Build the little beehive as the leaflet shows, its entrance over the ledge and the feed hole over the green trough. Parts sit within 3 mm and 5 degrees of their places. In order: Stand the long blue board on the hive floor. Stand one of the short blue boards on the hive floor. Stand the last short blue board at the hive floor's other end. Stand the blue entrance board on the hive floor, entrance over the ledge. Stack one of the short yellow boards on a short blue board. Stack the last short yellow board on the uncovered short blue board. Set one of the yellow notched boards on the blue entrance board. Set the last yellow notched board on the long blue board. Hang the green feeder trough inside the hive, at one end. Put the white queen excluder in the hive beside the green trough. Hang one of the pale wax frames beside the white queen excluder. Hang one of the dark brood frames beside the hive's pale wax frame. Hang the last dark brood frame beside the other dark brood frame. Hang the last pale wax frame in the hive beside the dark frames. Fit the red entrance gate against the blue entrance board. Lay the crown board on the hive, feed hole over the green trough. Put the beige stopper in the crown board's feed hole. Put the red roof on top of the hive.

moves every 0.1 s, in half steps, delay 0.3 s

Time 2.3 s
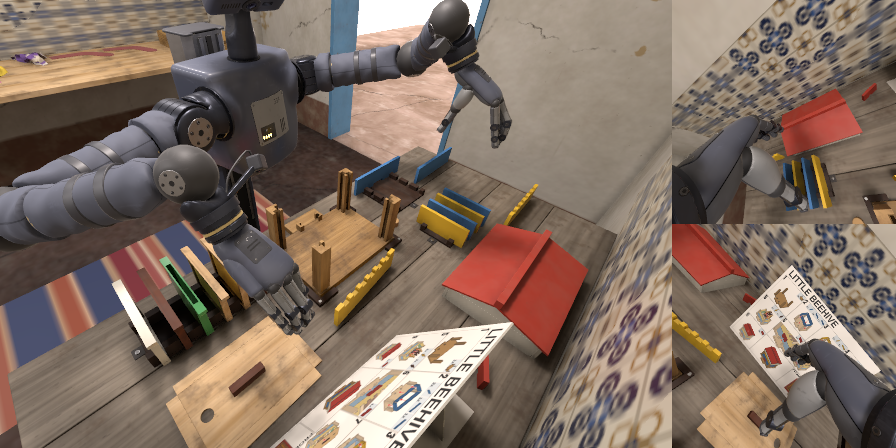C543 R481603318500600500586500449096t515488623i521606624m504606625r487607622l472604602e383579333 L575573404500600500414500551096t515512623i521394624m504394625r487393622l472396602e558558491

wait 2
Li501500500r500511501l500502501
Li502500500m501500500r500542494l502524507
Li502500500m502500500r502563467l506554496
Lr503549448l507560468
Lr502521458l504536455
Ll501510466
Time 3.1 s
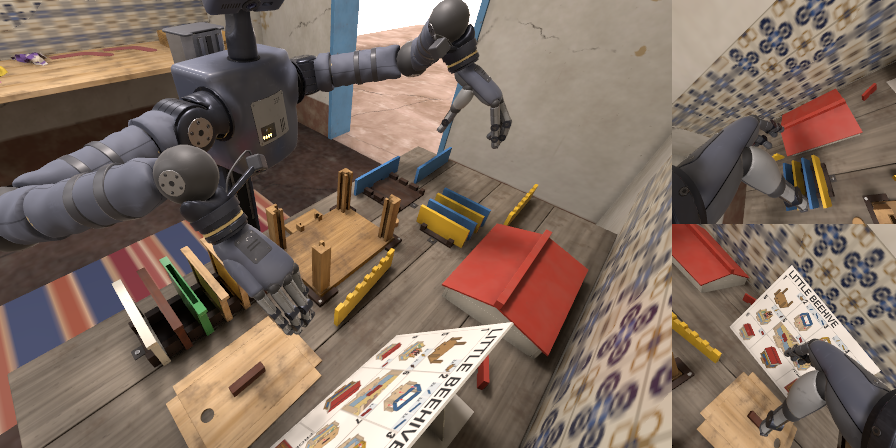C543 R481603318500600500586500449096t515488623i521606624m504606625r487607622l472604602e383579333 L575573404500600500414500551096t515512623i523395624m505394625r488440612l475425609e558558491

Ll500500487
Lt500499500i500502501m500501500r500499495l501499494
L502500507t500491501i500512501m500509500r500499496
L504500517t500489501i500514501m500512500
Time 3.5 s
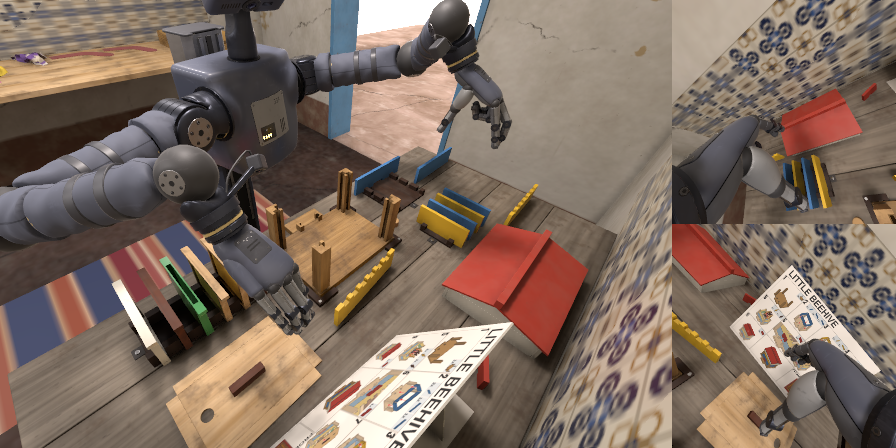C543 R481603318500600500586500449096t515488623i521606624m504606625r487607622l472604602e383579333 L575573404500600500414500551096t515512623i523394624m506394625r490461570l478462563e558558491

L509500542500504500500t500486501i501511500m500512500
L517500573500506500500t500488500i501510500m500512500
L524500595500506500500t500488500i500511500m500512500
L526500604500508500500t500487500i500511500m500512500
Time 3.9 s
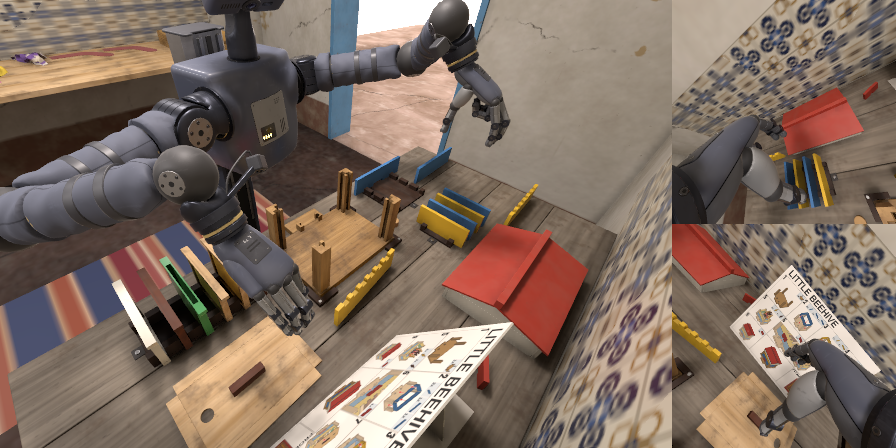C543 R481603318500600500586500449096t515488623i521606624m504606625r487607622l472604602e383579333 L576573409500600500415500552078t515500624i523409626m506406625r490460566l479461560e559559495

L525500606500508500500t500488500i500511500m500512500e493516600
L526504604502508501500t500490500i500512500m500512500e486516599
L524520600502506501500t500491500i500512500m500512500e481528595
L522542593500506500500t500491500i500507500m500505500e475534592
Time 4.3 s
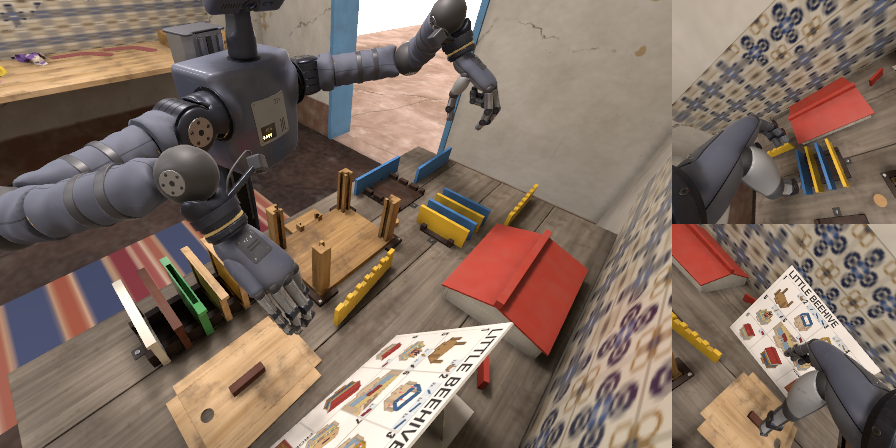C543 R481603318500600500586500449096t515488623i521606624m504606625r487607622l472604602e383579333 L582573431501600500417501556048t515485624i524423626m506421625r490460566l479461560e559563516

L522558585500506500500t500496500i500504500m500505500
L520570581500506500500t500496500m500504500
L518576577500506500500t500497499i500503499m500502499
L518576574502506501500t501488497i499507498m500506498r500500497l500500498
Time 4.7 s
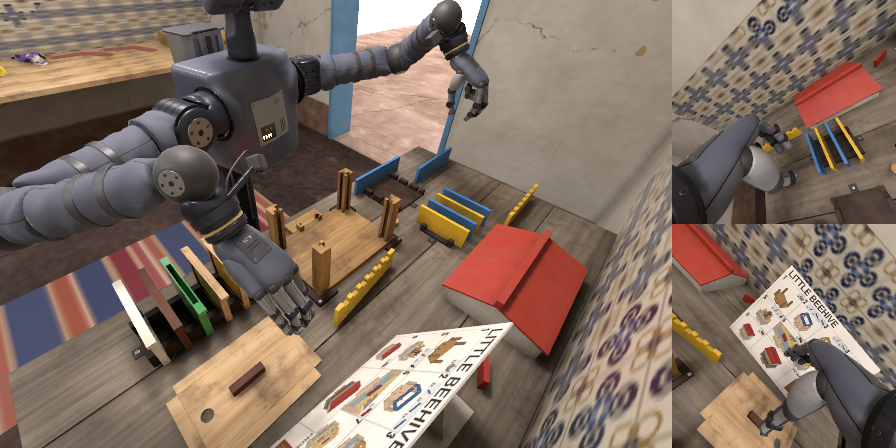C543 R481603318500600500586500449096t515488623i521606624m504606625r487607622l472604602e383579333 L587581452501600500420500560027t515475625i524434626m506432625r490460566l479461560e554570537

L518576574t500499500i500500499m501501500r500500499l499500500
L518576574500504500500i500497501r500500501l500500501
L518576574500506500500m500498501
L517576575500506500500l501500500
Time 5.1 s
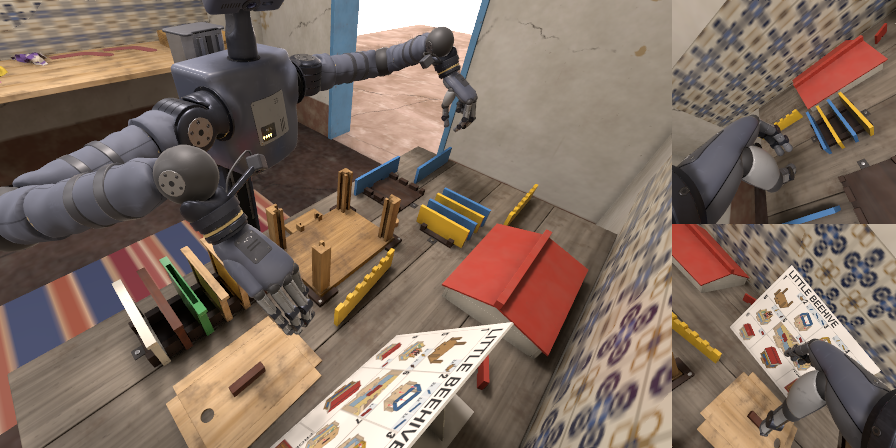C543 R481603318500600500586500449096t515488623i521606624m504606625r487607622l472604602e383579333 L591599469500600500423500564014t516467623i523439624m506437624r490460565l478461559e543577554

L518576574500506500500
L518576574500506500500
L518578574500504500500
L518578571500504500500
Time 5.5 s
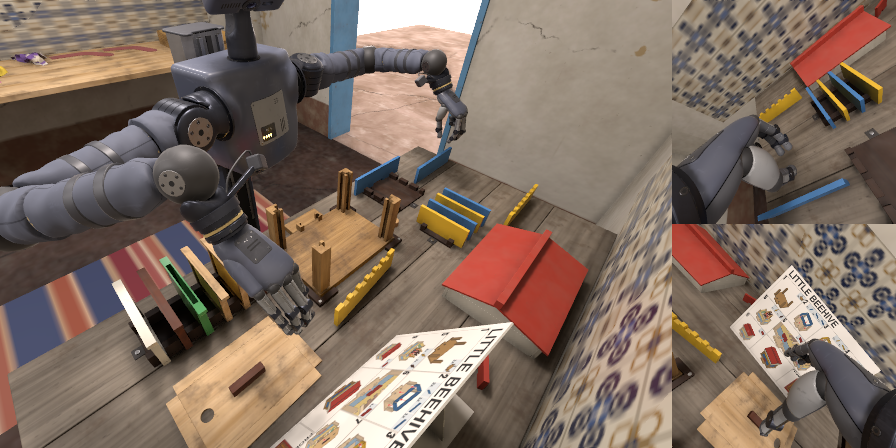C543 R481603318500600500586500449096t515488623i521606624m504606625r487607622l472604602e383579333 L595616485500600500426500567022t515472624i524434626m506435625r490460566l479461560e531578566

L514564554
L507540532500502500500
L502520513
hold
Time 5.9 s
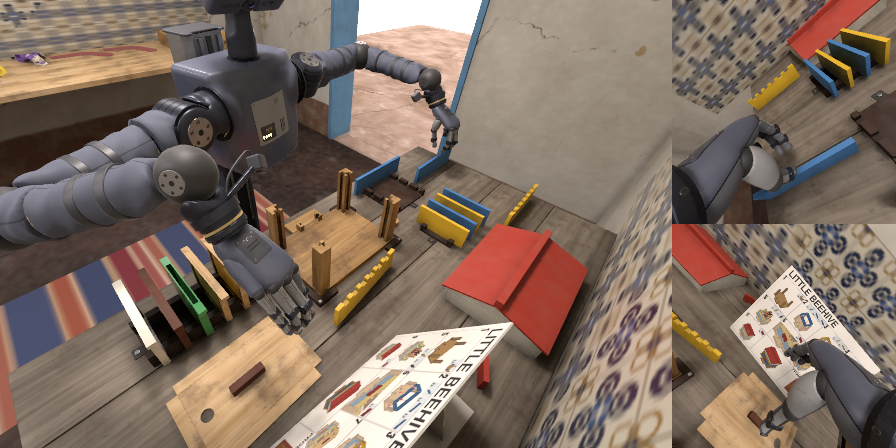C543 R481603318500600500586500449096t515488623i521606624m504606625r487607622l472604602e383579333 L599632500500600500428500569022t515472624i524434626m506435625r490460566l479461560e524576572

L500500500
hold
hold
L500502500
L500506500
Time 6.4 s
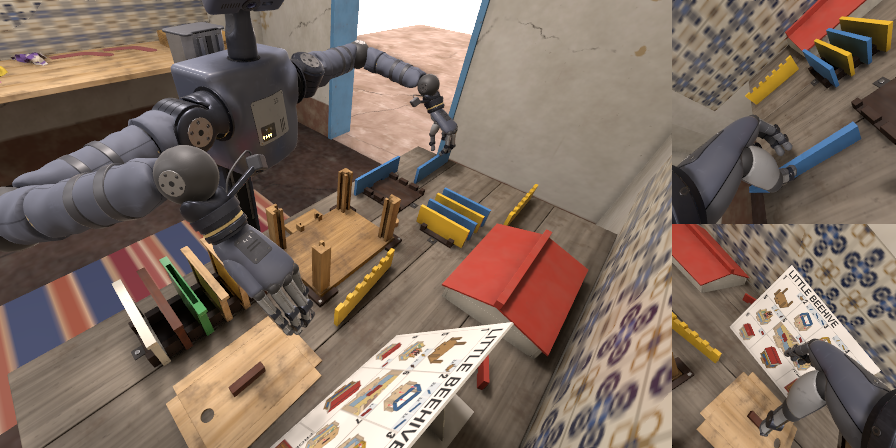C543 R481603318500600500586500449096t515488623i521606624m504606625r487607622l472604602e383579333 L599634502500600500428500570022t515472624i524434626m506435625r490460566l479461560e524576572

L500516500
L500526500
L498534499
L498536499
L500528500
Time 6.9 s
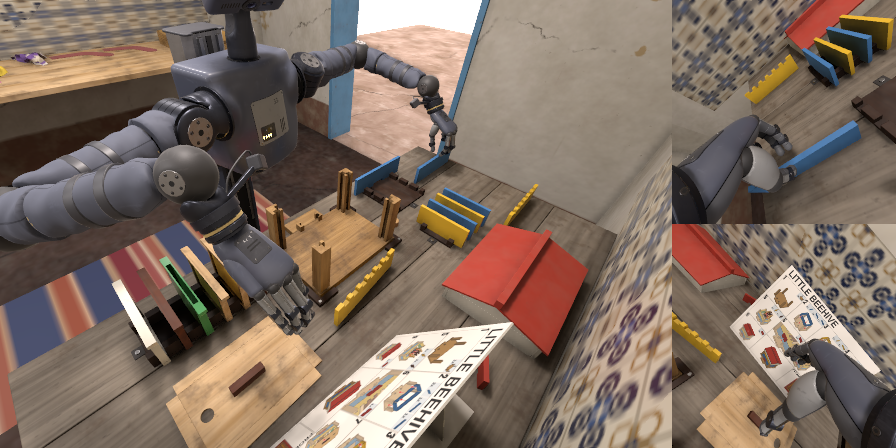C543 R481603318500600500586500449096t515488623i521606624m504606625r487607622l472604602e383579333 L599637502500600500428500570022t515472624i524434626m506435625r490460566l479461560e524577572

L500516500
L500508500
hold
hold
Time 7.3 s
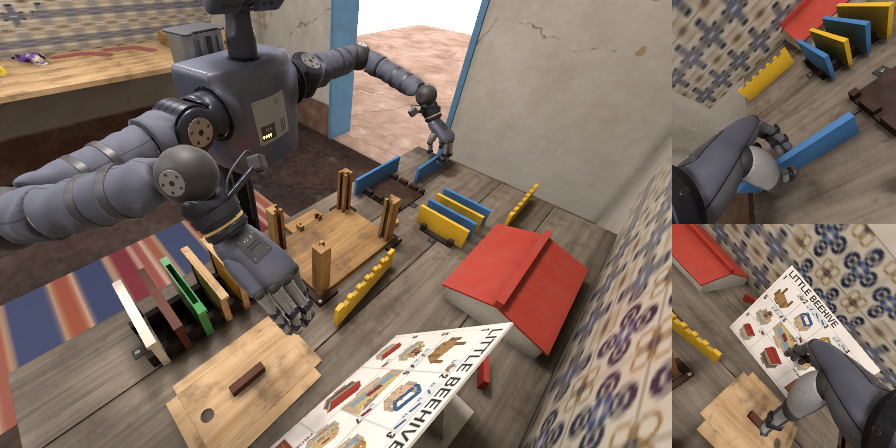C543 R481603318500600500586500449096t515488623i521606624m504606625r487607622l472604602e383579333 L599644502500600500429500570022t515472624i524434626m506435625r490460566l479461560e525577571

Lt500495500i500506500m500505500
hold
Lt500495500i500507499m500505500
Lt500496500i500505499m500505500
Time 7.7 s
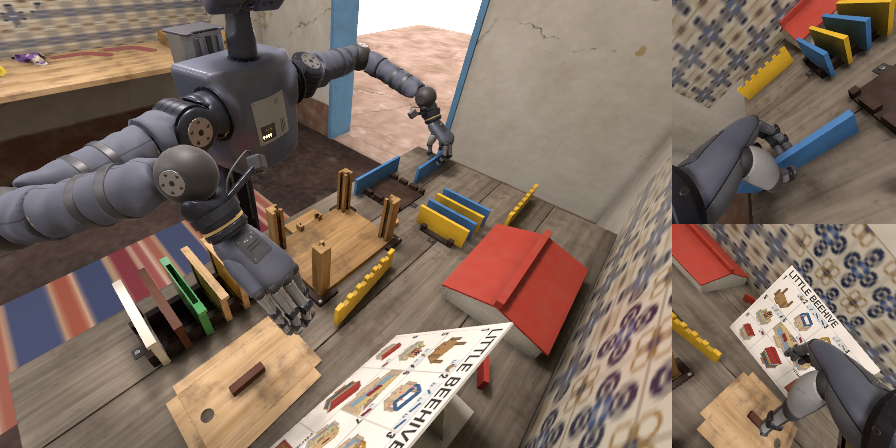C543 R481603318500600500586500449096t515488623i521606624m504606625r487607622l472604602e383579333 L599644502500600500429500570020t515471624i524436626m506436625r490460566l479461560e525578571

Lt500496500
Lt500499500i500501500m500501500
Lt500495498i499502499m500502498r500500498l500500499
Lt501490496i499505498m500504497r500500497l500500497
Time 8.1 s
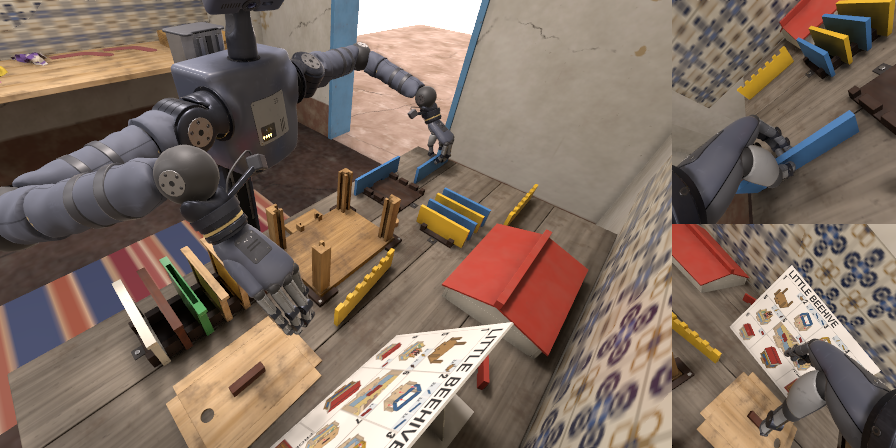C543 R481603318500600500586500449096t515488623i521606624m504606625r487607622l472604602e383579333 L599644502500600500428500570008t515466625i524443625m506443626r490460566l479461560e525578571

L500498500t501488496m500505497r500500497l501500497
L500488500i499506498r500500497
L500472500r500500497l501499497
L497442497r500500497
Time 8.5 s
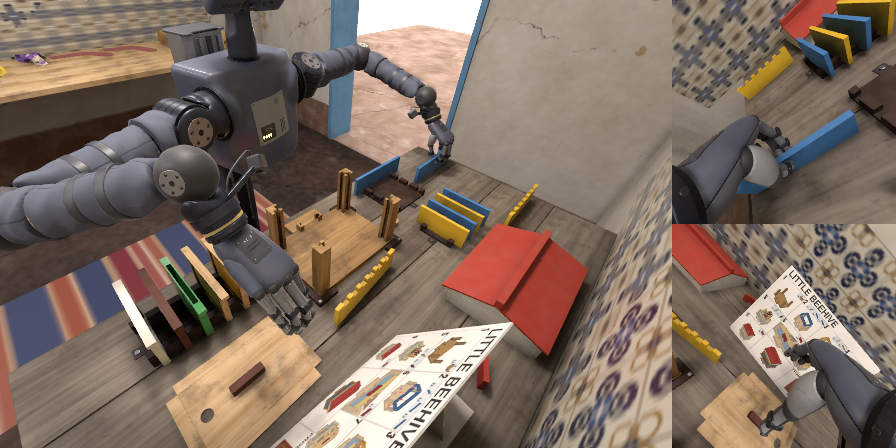C543 R481603318500600500586500449096t515488623i521606624m504606625r487607622l472604602e383579333 L599644502500600500428500570006t515464624i524443625m506443624r490460564l479461557e525578571

L494416492r500500497l500500498
L484406476r500499497l500500498
L472410459
L464416447
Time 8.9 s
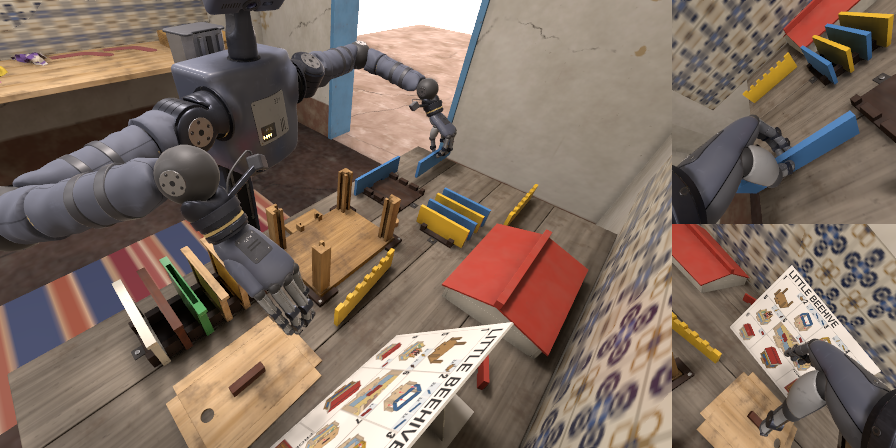C543 R481603318500600500586500449096t515488623i521606624m504606625r487607622l472604602e383579333 L599632501500600500428500570006t515464624i523443625m506443624r490460560l479460554e524576572

L460422439r500499498l500499499
L458426435
L455432432
Re498500499 L451448426r499499499l500499499e540500466
